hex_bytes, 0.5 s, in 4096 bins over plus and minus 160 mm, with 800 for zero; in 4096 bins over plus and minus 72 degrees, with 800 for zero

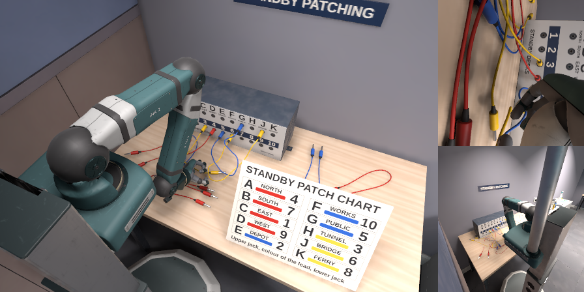R -83 922 645, 73 67 13, -14 -4 99, 14, tips 18 26 106, 18 68 108, 6 44 74. Base. Camera 963, -3 76 65, 100 5 0

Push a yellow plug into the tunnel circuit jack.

904A3579076B80777AD277FF7E87FB7F08187FF800800800800800800
